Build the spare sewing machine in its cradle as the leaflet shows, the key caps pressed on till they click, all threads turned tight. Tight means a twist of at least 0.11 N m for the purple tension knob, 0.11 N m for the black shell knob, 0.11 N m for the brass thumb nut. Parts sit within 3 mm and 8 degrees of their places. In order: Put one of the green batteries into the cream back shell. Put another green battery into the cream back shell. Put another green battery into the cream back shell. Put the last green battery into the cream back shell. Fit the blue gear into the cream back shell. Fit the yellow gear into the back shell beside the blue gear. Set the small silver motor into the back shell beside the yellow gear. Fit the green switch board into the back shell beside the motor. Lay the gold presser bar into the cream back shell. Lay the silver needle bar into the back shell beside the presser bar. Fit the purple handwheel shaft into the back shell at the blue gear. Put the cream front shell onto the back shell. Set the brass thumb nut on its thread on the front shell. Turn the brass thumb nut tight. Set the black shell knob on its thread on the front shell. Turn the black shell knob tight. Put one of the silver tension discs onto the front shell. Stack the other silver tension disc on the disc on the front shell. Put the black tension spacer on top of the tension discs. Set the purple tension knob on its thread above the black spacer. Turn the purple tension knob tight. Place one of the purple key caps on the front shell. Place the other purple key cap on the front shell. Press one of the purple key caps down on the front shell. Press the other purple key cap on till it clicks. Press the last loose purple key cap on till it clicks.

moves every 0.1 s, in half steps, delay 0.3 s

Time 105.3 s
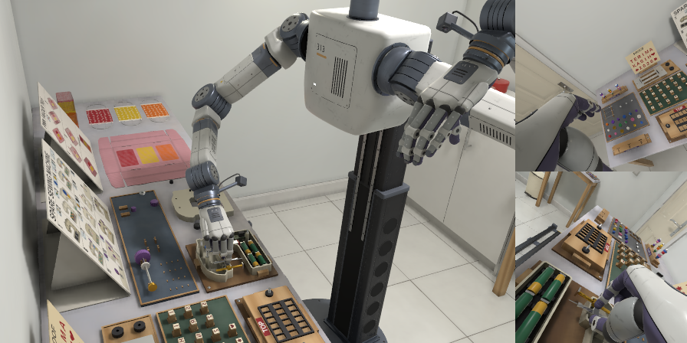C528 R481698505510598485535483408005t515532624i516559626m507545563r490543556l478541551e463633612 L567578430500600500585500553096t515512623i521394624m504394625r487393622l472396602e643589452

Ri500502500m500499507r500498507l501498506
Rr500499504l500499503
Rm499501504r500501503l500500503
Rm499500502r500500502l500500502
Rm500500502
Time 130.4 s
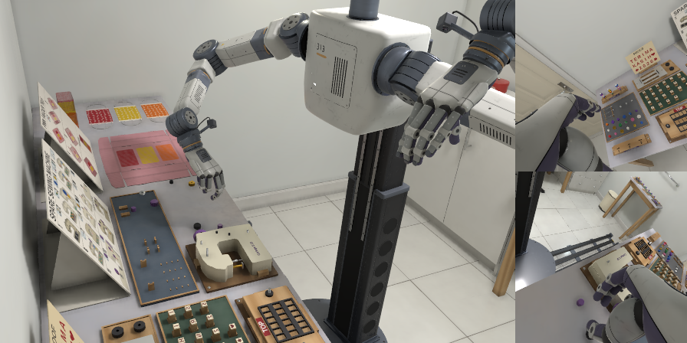C528 R464684569500600500579500438027t515526624i524567625m506567625r490540566l478539559e461607654 L567578430500600500585500553096t515512623i521394624m504394625r487393622l472396602e643589452

R454506611500450500500
R455520609500456500500
R459538604502468499500
R463554595503480501500
R467562584503486501500
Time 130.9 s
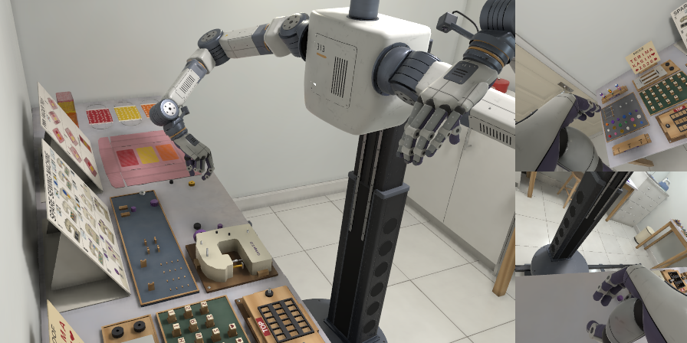C528 R452686596500600499597500474029t515525624i524568625m506568625r490540566l478539559e463601662 L567578430500600500585500553096t515512623i521394624m504394625r487393622l472396602e643589452

R473556566501488502500
R481542546
R490524525500496500500
R497510511
hold
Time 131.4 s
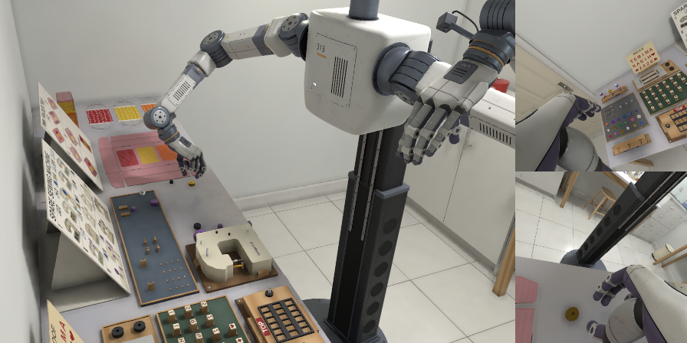C528 R445698616500600500599500486029t515525624i524568625m506568625r490540566l478539559e465604662 L566578430500600500585500553096t515512623i521394624m504394625r487393622l472396602e643589452

hold
R500502500
R501516506501498502500
R504532512
R503540510
R503536505e495514487
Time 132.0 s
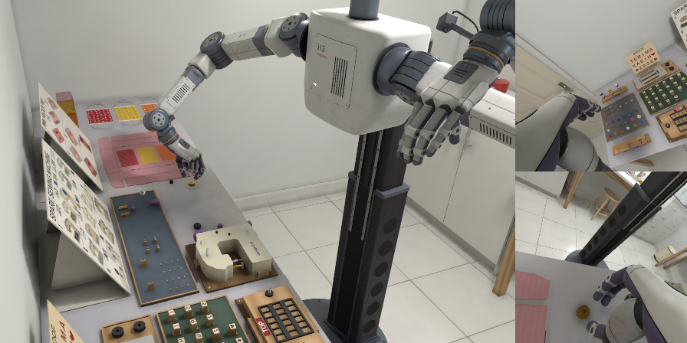C528 R444701617500600500599500487029t515525624i524568625m506568625r490540566l478539559e465605662 L567578430500600500585500553096t515512623i521394624m504394625r487393622l472396602e643589452

R501522502
R500508500
hold
hold
hold
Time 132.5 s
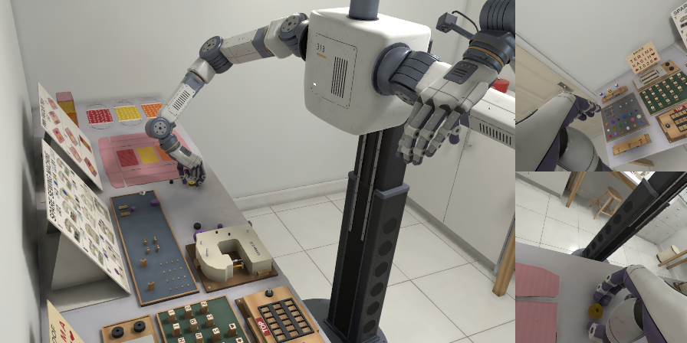C528 R445708619500600500599500488029t515525624i524568625m506568625r490540566l478539559e465608659 L566578430500600500585500553096t515512623i521394624m504394625r487393622l472396602e643589452

Rt500504500i500495500m500496500
hold
Rt500504500i500495500m500496500
Rt500504500i500495500m500495500
Ri500495500
Rt500503500i500495500m500495500
Rt500499500i500500499m500495500
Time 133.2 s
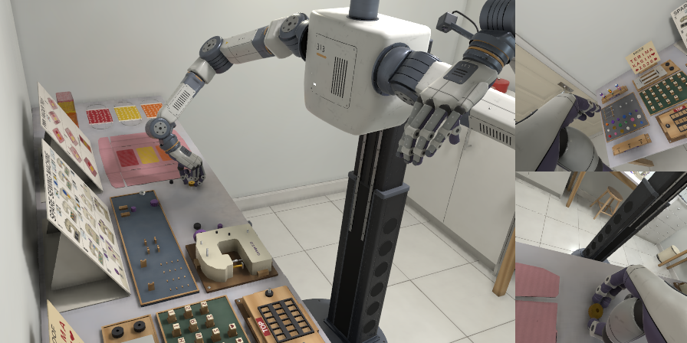C528 R445708619500600500599500488020t515529624i524563625m506564625r490540566l478539559e465608660 L566578430500600500585500553096t515512623i521394624m504394625r487393622l472396602e643589452

Rt501503499i500498499m500499499
Rt501509498i499496499m500499499r500500498l501500499
Rt501511497i499495499m500498498r500500497l501500497
Rr500500497
Rt501509498i499494499m499496499r500500497l501500497
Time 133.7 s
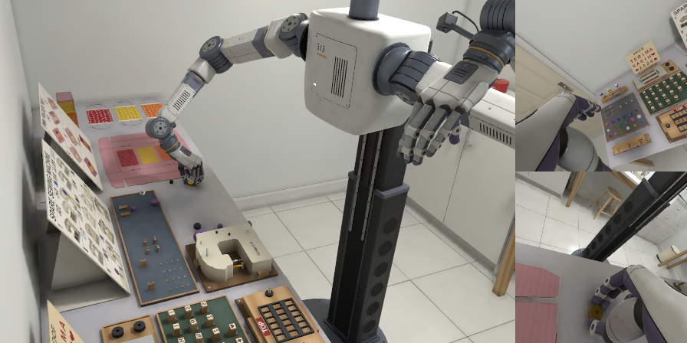C528 R445708619500600500599500488016t515529624i524560625m507560625r490540566l478539559e465608660 L567578430500600500585500553096t515512623i521394624m504394625r487393622l472396602e643589452

Ri499494498r500500497
Rt501509498m500496498r500500497l500500498
hold
Rt501510497r500500497l500500498
R501490497t501511497l500501498
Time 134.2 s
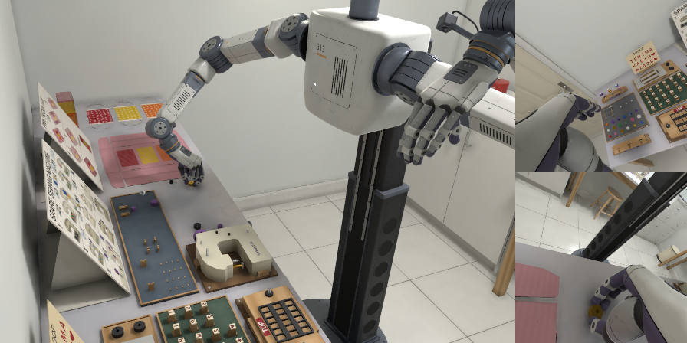C528 R445707619500600500599500488014t515530624i524559626m506560625r490540561l479539555e465608660 L567578430500600500585500553096t515512623i521394624m504394625r487393622l472396602e643589452

R504474494r500501497l500501498
R511456481500498500500i499494498m499496499
R524442459500494500500l500501499
R536434439500488500500t502511497r499501499
R543428426500486500500i498493498m500495498l500501499
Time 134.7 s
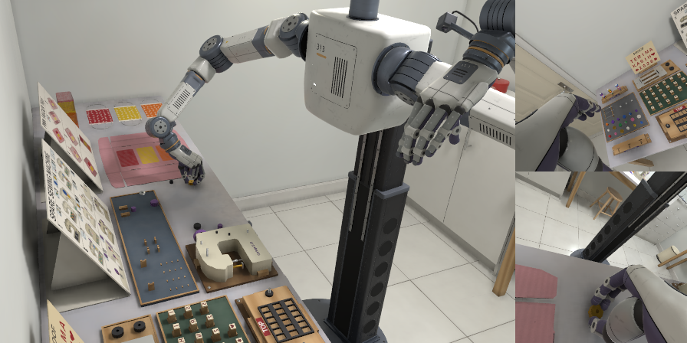C528 R445704618500600500599500488014t514531624i524559625m507560625r491540558l479540552e465605661 L566578430500600500585500553096t515512623i521394624m504394625r487393622l472396602e643589452

R547432417500482500500
R550444414502476499500t502512497r500502499
R554462407501462497500e467518445
R556480404499446498500e461530419
R559494400500436500500i499492497
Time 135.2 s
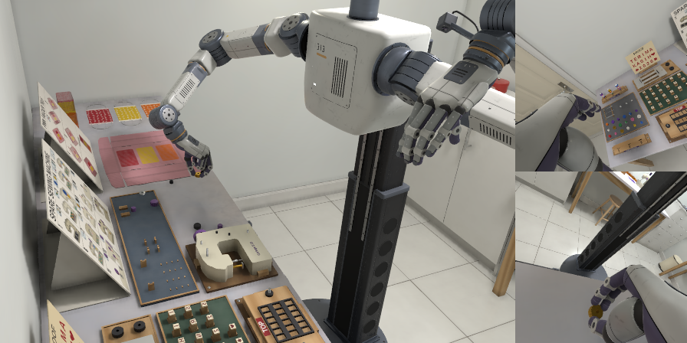C528 R455688601499600500600501500014t515531624i524559626m506560625r490541556l478542551e463603659 L567578430500600500585500553096t515512623i521394624m504394625r487393622l472396602e643589452

R561498396500434500500
R563500396500434500500
R561500395500434500500
R561502396500434500500e488532358
R560500397499436498500e492512349
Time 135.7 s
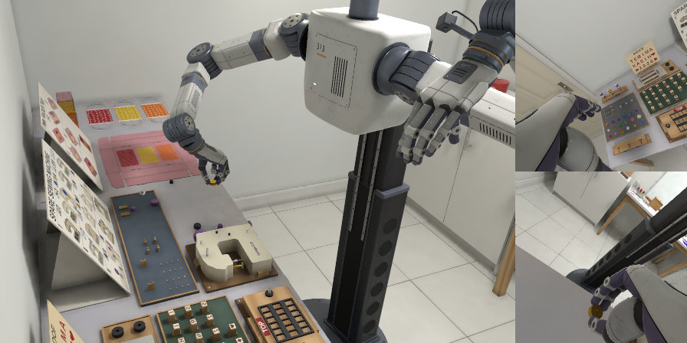C528 R470684577500600500588500547013t515531624i524559625m506560625r490543556l478542551e454613634 L566578430500600500585500553096t515512623i521394624m504394625r487393622l472396602e643589452

R559500400500434500500e496492344
R555502406500430500500e504472341
R552510413500436500500e513462347
R547520420500452500500e529478373
R539528435500466500500e537502407
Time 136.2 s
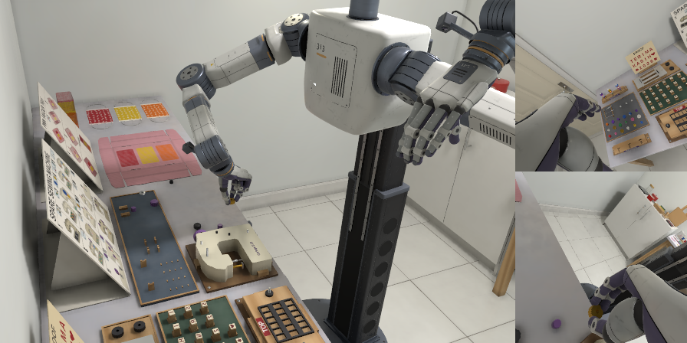C528 R485685551500600500548500588013t515531624i524559625m506560625r490543556l478542551e453615596 L566578430500600500585500553096t515512623i521394624m504394625r487393622l472396602e643589452

R529530456499476498500e534514440
R517522476497484499500
R506510490
R501502497
hold
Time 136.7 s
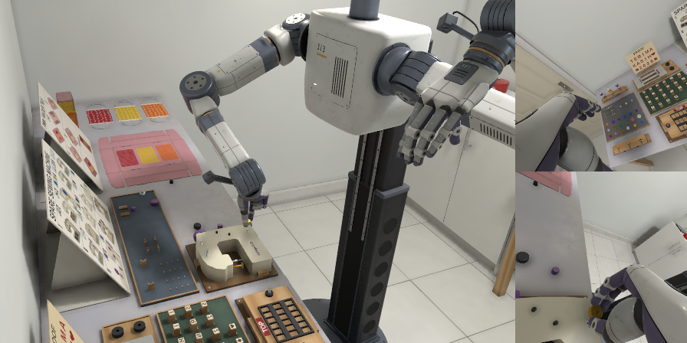C528 R495690535500600500514500599013t515531624i524559625m506560625r490543556l478542551e460614574 L567578430500600500585500553096t515512623i521394624m504394625r487393622l472396602e643589452

hold
R500500500
R500504500501500502500
R498510501
R497512499501500502500
R497512499
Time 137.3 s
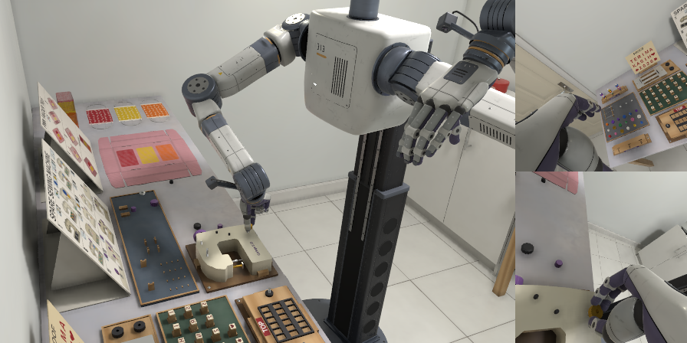C528 R495691534500600500512501599013t515531624i524559625m506560625r490543556l478542551e460614574 L567578430500600500585500553096t515512623i521394624m504394625r487393622l472396602e643589452

R500512500
R502512499
R502508499
hold
hold
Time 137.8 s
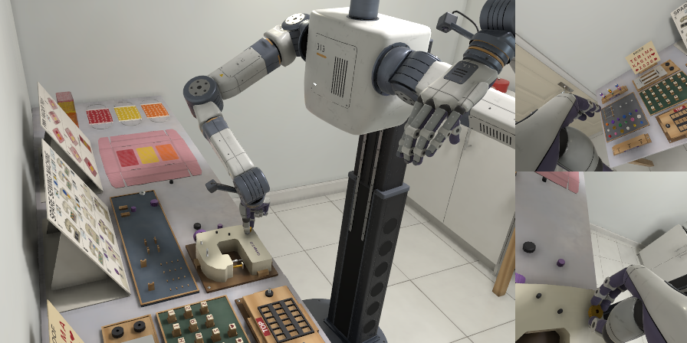C528 R495694534499600500512500599013t515531624i524559625m506560625r490543556l478542551e461615573 L567578430500600500585500553096t515512623i521394624m504394625r487393622l472396602e643589452

R500504500500504500500
R500502500500518500500
R500502500500538500500
R500502500498566501500
R500502500497590499500
R500502500497600499500
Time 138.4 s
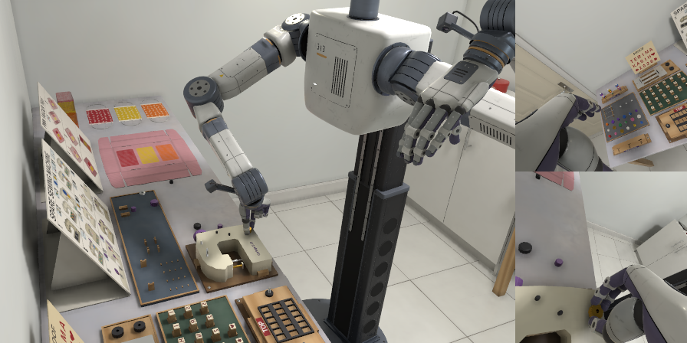C528 R495694534498600500524500597013t515531624i524559625m506560625r490543556l478542551e461616575 L567578430500600500585500553096t515512623i521394624m504394625r487393622l472396602e643589452

R500500500497602499500
R500500500497602499500
R500502500499604498500
R500502500499602498500
R500502500498600501500i498492497m500497499
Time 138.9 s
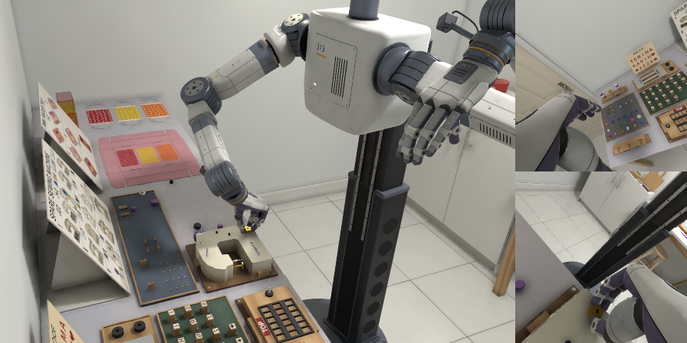C528 R495694534498600500587502549013t514531624i524559625m506560625r490543556l478542551e457622593 L566578430500600500585500553096t515512623i521394624m504394625r487393622l472396602e643589452

R500502500498602501500
R500502500497602499500
R500502500497602499500
R500502500498602501500
R500502500498600501500
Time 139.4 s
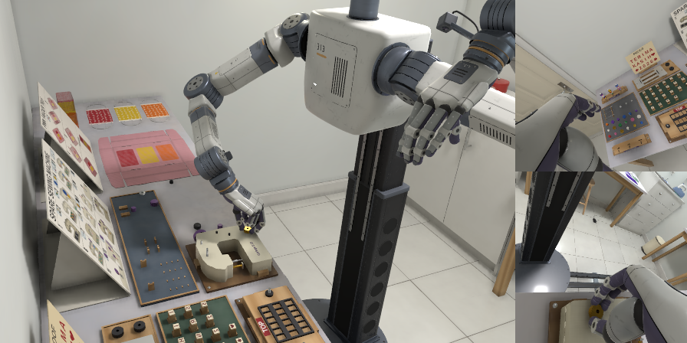C528 R495694534498600501593502464013t514531624i524559625m506560625r490543556l478542551e458626616 L567578430500600500585500553096t515512623i521394624m504394625r487393622l472396602e643589452

R501502502496600502500
R501502502496600500500
R500502500497602499500
R500502500498602501500
R500502500499604503500
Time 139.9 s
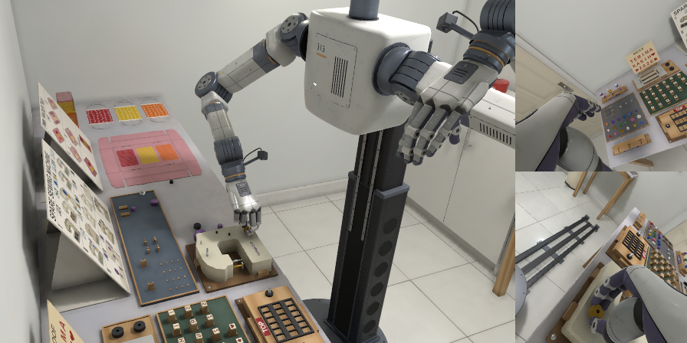C528 R495694534499600500534501406013t513531624i524558625m506560625r490543556l478542551e467632635 L566578430500600500585500553096t515512623i521394624m504394625r487393622l472396602e643589452

R500502500499604503500
R500502500498604501500
R500504500498604501500t505512496m500495498
R500502500501602502500
R500502500501602502500
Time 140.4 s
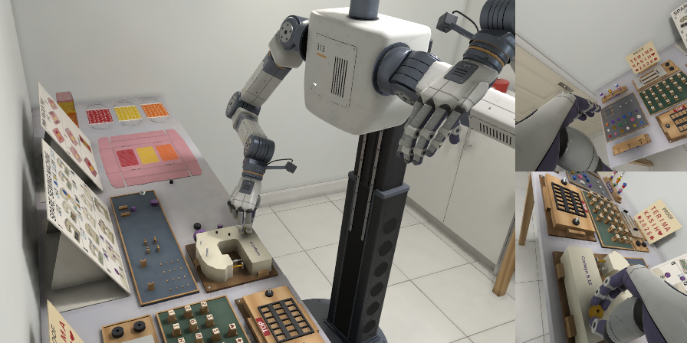C528 R495694534499600499450499414013t513531624i524558625m506560625r490543556l478542551e494651638 L567578430500600500585500553096t515512623i521394624m504394625r487393622l472396602e643589452

R500502500501604502500
R502502499501604502500
R502502499500602500500
R502502499500602500500
R502502499502582499500
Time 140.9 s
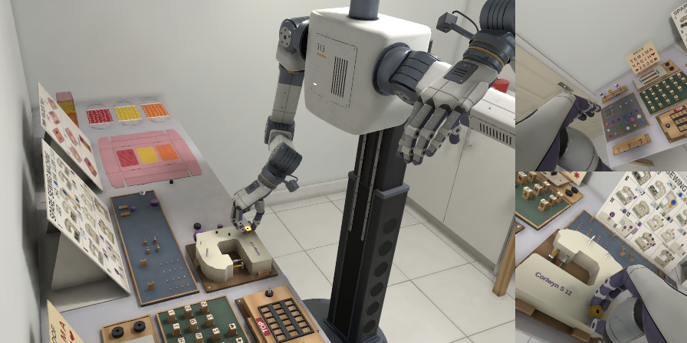C528 R495694534499600499401499483013t515531624i524559625m506560625r490543556l478542551e524662621 L567578430500600500585500553096t515512623i521394624m504394625r487393622l472396602e643589452

R502502499503544501500
hold
hold
hold
R502502499t502509498i498494498m500497499e481502503
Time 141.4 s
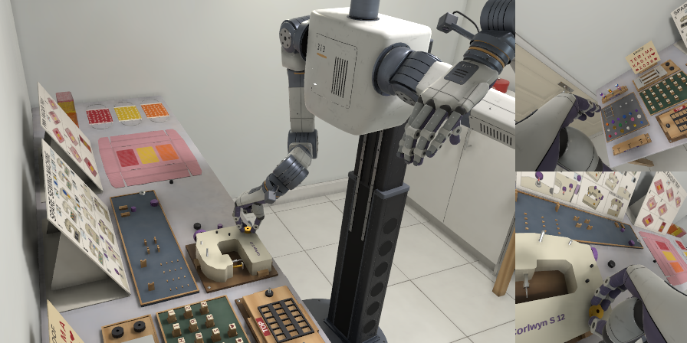C528 R495694534498600500407498537013t515531624i524559625m506560625r490543556l478542551e537662605 L567578430500600500585500553096t515512623i521394624m504394625r487393622l472396602e643589452

R502502499502498499500t500503500i499498500m500499500e474502507
R502502499502494499500t500499500i500501500m500501500e480502508
R502502499502486499500t500497500i500503500m500503500
R502502499502470499500t500496500i500504500m500505500
R502500499500450500500i500503500
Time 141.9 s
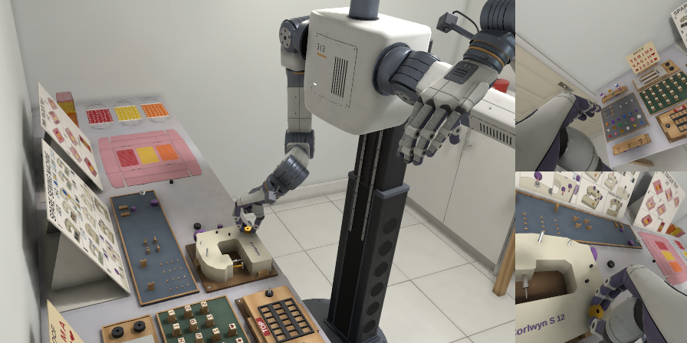C528 R495694534498600500407498536015t515530624i524560625m506560625r490543556l478542551e533662606 L566578430500600500585500553096t515512623i521394624m504394625r487393622l472396602e643589452

R498500501500422500500t500500499e439498578
R498500501502396499500t500501500i500503500m500502500r500499504l500499503
R499500503502384499500t501500500i500503500m500502500e388476605
R501498502502382499500t500499501m500502500r500497504l501498506
R500500500502380499500r500499505
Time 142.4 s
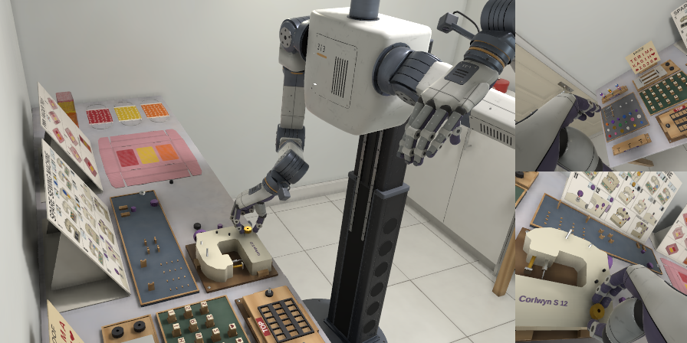C528 R495695534498600500401498484022t515527624i524564625m506565625r490542557l478541551e522662620 L567578430500600500585500553096t515512623i521394624m504394625r487393622l472396602e643589452

R499500498500378500500i500501500r500499505l500500503e359432566
R500498500499380498500r500500504l500500502
R498498501501380497500l500500502
R498500501501384497500
R497500499502386499500r500500501
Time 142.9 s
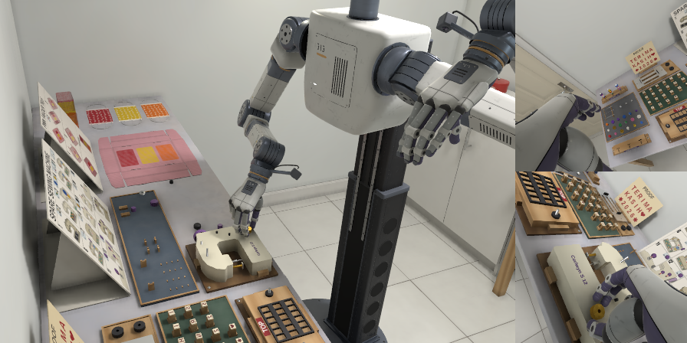C528 R495695534498600500463500407026t515526625i524567625m506567625r490540564l478540558e490648639 L567578430500600500585500553096t515512623i521394624m504394625r487393622l472396602e643589452

R497498499502392499500
R496498500501394497500
R496500500501392497500
R496500497502390499500
R501498497502386499500
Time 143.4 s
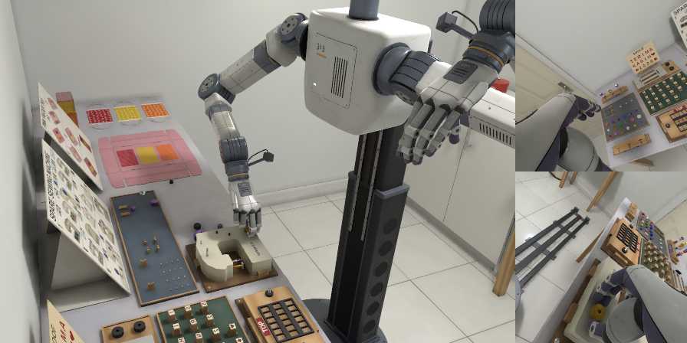C528 R495695534498600500555502416026t515526625i524567625m506567625r490540566l478540559e462628630 L567578430500600500585500553096t515512623i521394624m504394625r487393622l472396602e643589452

R501498497504382498500
R501500497504380498500
R501500497502378499500
R499498498502380499500
R500498500503380501500
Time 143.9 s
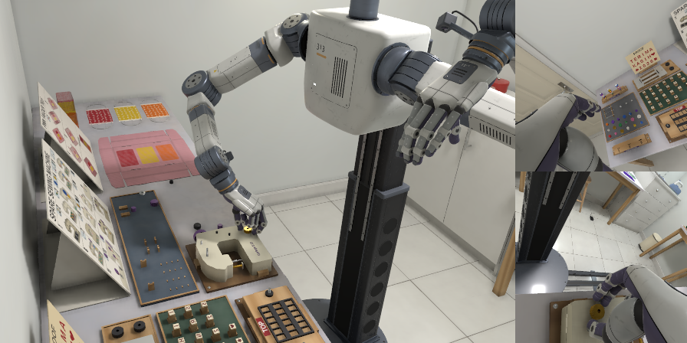C528 R495695534498600500600502499026t515526625i524567625m506567625r490540566l478540559e456623606 L566578430500600500585500553096t515512623i521394624m504394625r487393622l472396602e643589452

R500500500504382503500e519476396
R500500500504380503500e517464397
R499498498503380501500
R499500498503380501500e519466423
R499500498501380502500
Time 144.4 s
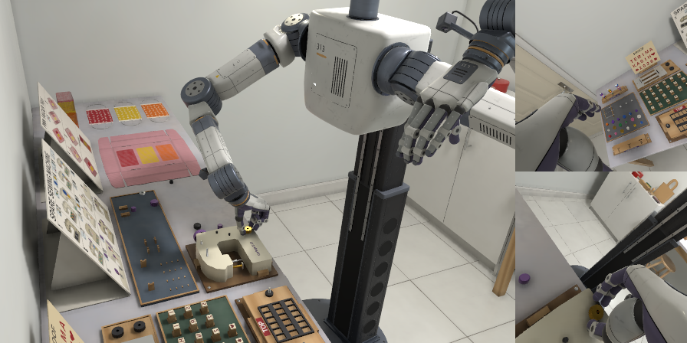C528 R495695534499600499553501585026t515526625i524567625m506567625r490540566l478540559e459618581 L566578430500600500585500553096t515512623i521394624m504394625r487393622l472396602e643589452

R499500498501380502500
R500498500503406501500
R500498500503450501500
hold
hold
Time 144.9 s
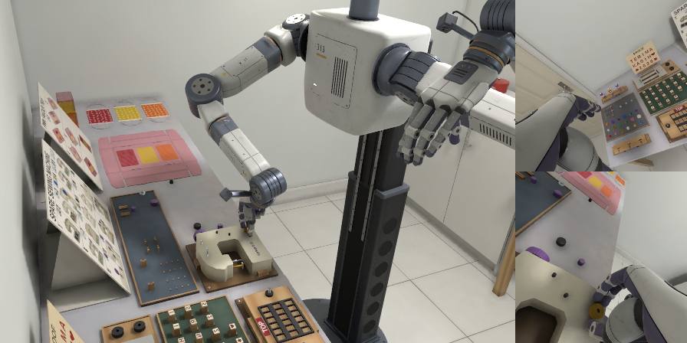C528 R495695534499600500458500591026t515526625i524567625m506567625r490540566l478540559e463610566 L567578430500600500585500553096t515512623i521394624m504394625r487393622l472396602e643589452

R500500500501502497500t500506500i500495500m500495500
R502500499500502496500
R502500499501504497500t500506500i500495500m500495500
Rt500501500i500495500m500495500
R500500500500504500500i499500500m500495500
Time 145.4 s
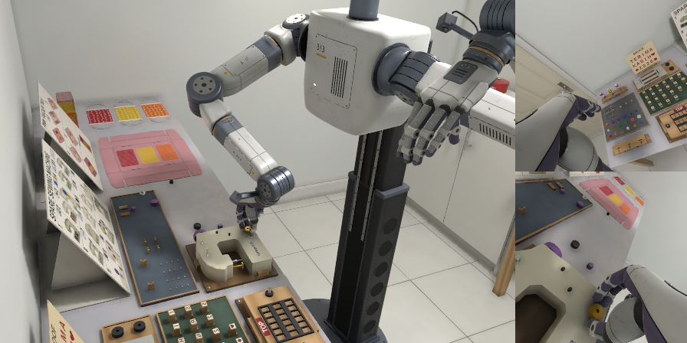C528 R495695534500600500453500588019t515530625i524564625m506564625r490540566l478540559e463610566 L566578430500600500585500553096t515512623i521394624m504394625r487393622l472396602e643589452

Rt500503499i499499500m500499500
R500500500500506500500t501509498i499497499m500499499r500500499
R500500500500510500500t501512497i500494499m500497498r500500497l500500497
R500500500500522500500i500494498l501500497
R500500500500538500500i499494498m500495498r500500497
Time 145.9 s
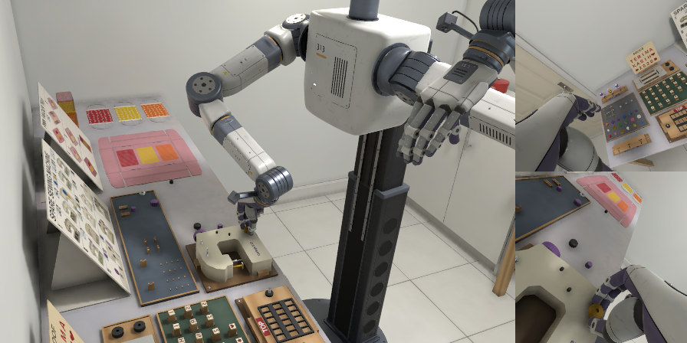C528 R495694534500600501456500590016t515531625i523562626m506561626r490540566l478540559e463610566 L566578430500600500585500553096t515512623i521394624m504394625r487393622l472396602e643589452

R500500500500570500500r500500497l501501498e494516523
R500500500500600500500l500500498
R500500500500616500500r500500497l500500498
R500500500500618500500t502512497m499495498r500500497l500500498
R501500502500618500500t502513496i499493498m499494497l500501498e478522576
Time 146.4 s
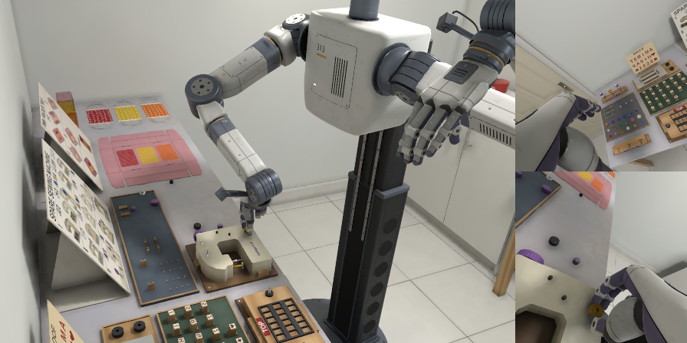C528 R495694534500600500501500600014t514532625i524562625m507561625r490540561l479540555e462614571 L566578430500600500585500553096t515512623i521394624m504394625r487393622l472396602e643589452

R501500502500620500500t502514496r500501498l500501498
R501500502500620500500l500501498
R501500502500620500500r500501499e482516606
R501500502500618500500
R503500501500618500500m500495498r499501499l500501499
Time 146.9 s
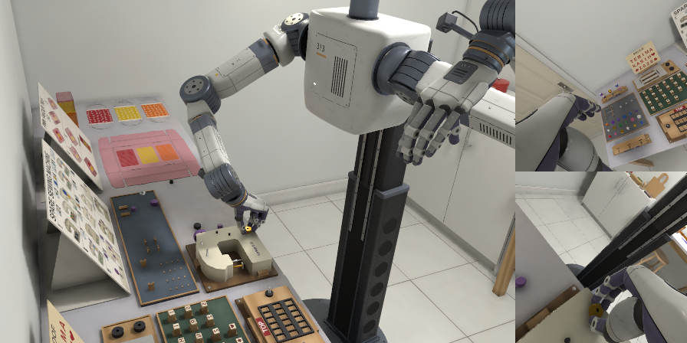C528 R495695534500600501587500550013t515532625i524561625m506560625r490541558l478541552e457620591 L566578430500600500585500553096t515512623i521394624m504394625r487393622l472396602e643589452

R503500501500620500500
R503500501498618501500e506502607
R504498500498618501500r500502499e527522605
R506498499498614501500e566562606
R504498500498612501500e593584594
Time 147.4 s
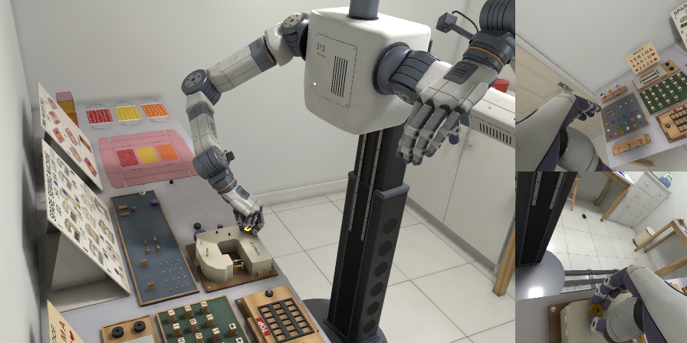C528 R495695534500600502587500452013t515532625i524561625m506560625r490542556l478542551e456622618 L566578430500600500585500553096t515512623i521394624m504394625r487393622l472396602e643589452

R503500501499612503500
R504500500499614503500
R504498498499616503500
R504498498499620503500
R504498498502620504500t504514496
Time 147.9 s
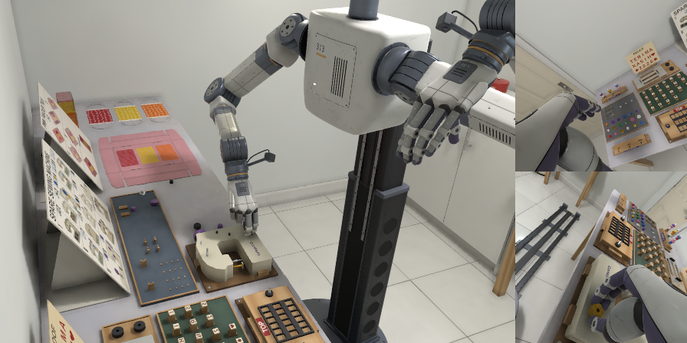C528 R495695534501600501509501400013t514532625i524561625m506561625r490543556l478542550e476639638 L566578430500600500585500553096t515512623i521394624m504394625r487393622l472396602e643589452

R503498496502620504500
R501498497502622504500
R502498499502622504500e630548408
R501498497502622504500e605530394
R501498497502622504500
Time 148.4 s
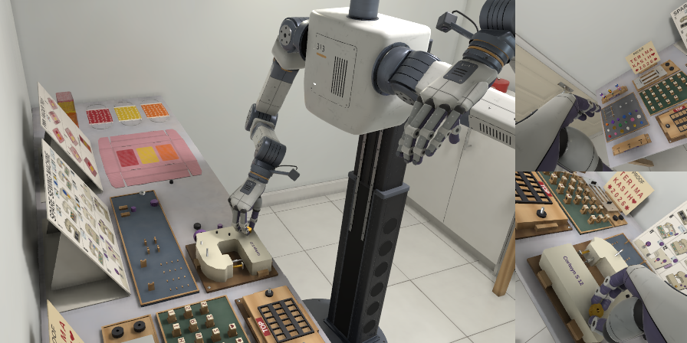C528 R495695534502600500419502441013t515532625i524561625m506560625r490543556l478542550e511658632 L567578430500600500585500553096t515512623i521394624m504394625r487393622l472396602e643589452

R501498497504620503500e571506380
R504498498504588503500e530500410
hold
R500498500500510500500
R500498500
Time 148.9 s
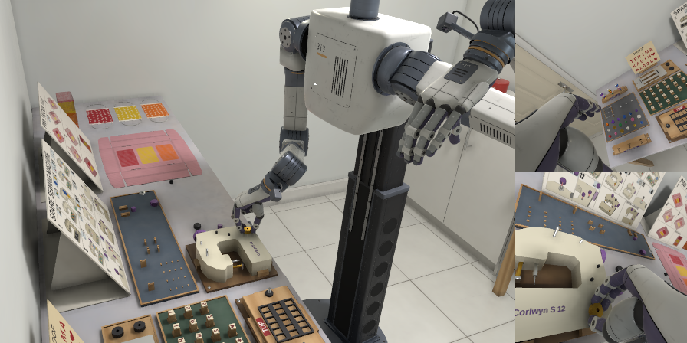C528 R495695534501600500406501533013t516533625i524561626m506560625r490543556l478542550e530662607 L567578430500600500585500553096t515512623i521394624m504394625r487393622l472396602e643589452

R500498500500500500500
Rt500509498i499495499m500496499
Rt500502500i500499500m500499500
R499498498500496500500t500498500i500501500m500501500
R500498500500492500500t500497500i500504500m500504500
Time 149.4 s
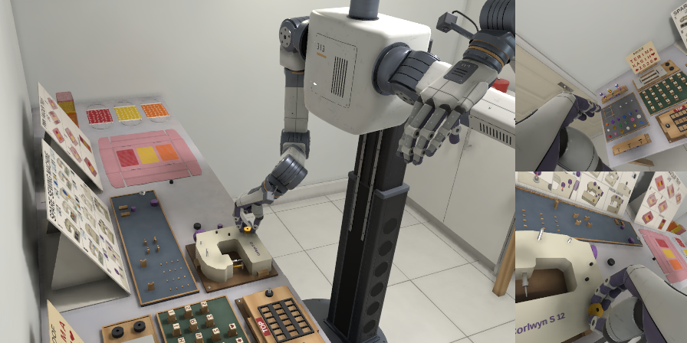C528 R495695534501600500407500538014t516532625i524562626m506561625r490543556l478542550e530662605 L567578430500600500585500553096t515512623i521394624m504394625r487393622l472396602e643589452

R500500500500484500500t500494499i500506499m500506499r500499501l500499501
R500500500500468500500i499505500m500506500r500498504l500498504
R500500500500446500500t500497500i499502500m500503500r500499503l501497504
R500500500500416500500r500498506l500499504e433496579
R500500500499394498500r500499504l501500502
